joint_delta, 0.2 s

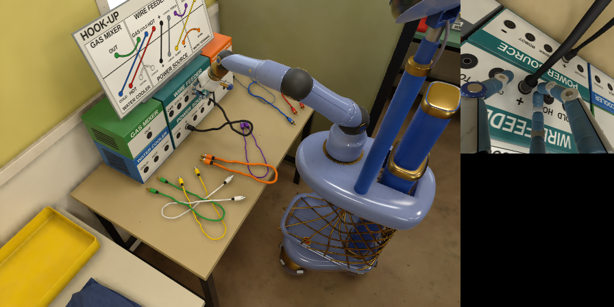R joints -55 46 -69 91 -116 -42 58, 683 107 1015, 58 3 -82, -2 100 2, 29, tips 0 -50 148, 8 4 146, -7 6 145. Torso joints 500. Base. Camera -34 956 1911, 36 -53 -76, -85 -52 -4

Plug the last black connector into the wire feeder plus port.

R424458448571471513514499t500502500i499500499m497500502 B500500500
